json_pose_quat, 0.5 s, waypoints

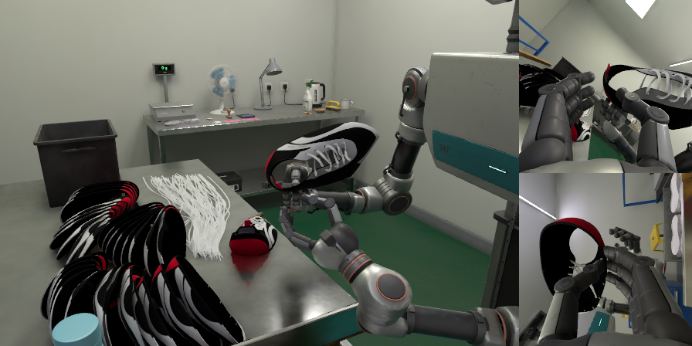R 467 -146 283, 32 92 20, 3 20 -98, 0, tips 0 -8 144, 23 5 146, 0 7 146, -23 4 146. L 499 -25 289, 43 -80 41, -79 -11 61, 32, tips 0 26 145, 23 -24 147, 0 -24 147, -23 -24 147. Base. Camera 725 672 611, -19 -93 -32, -98 21 -1
{"right": {"position": [0.467, -0.146, 0.283], "rotation": [0.767, -0.620, 0.119, -0.113], "gripper": 0.000, "thumb": [0.000, -0.008, 0.144], "index": [0.023, 0.005, 0.146], "middle": [0.000, 0.007, 0.146], "ring": [-0.023, 0.004, 0.146]}, "left": {"position": [0.499, -0.025, 0.289], "rotation": [0.660, 0.534, -0.095, 0.520], "gripper": 0.032, "thumb": [0.000, 0.026, 0.145], "index": [0.023, -0.024, 0.147], "middle": [0.000, -0.024, 0.147], "ring": [-0.023, -0.024, 0.147]}, "base": [0.000, 0.000, 0.000]}

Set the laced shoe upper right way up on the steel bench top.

{"right": {"thumb": [0.000, 0.015, 0.130], "index": [0.023, -0.005, 0.141], "middle": [0.000, -0.009, 0.139], "ring": [-0.023, -0.009, 0.139]}, "left": {"position": [0.529, -0.088, 0.319], "rotation": [0.659, 0.533, -0.103, 0.521]}}
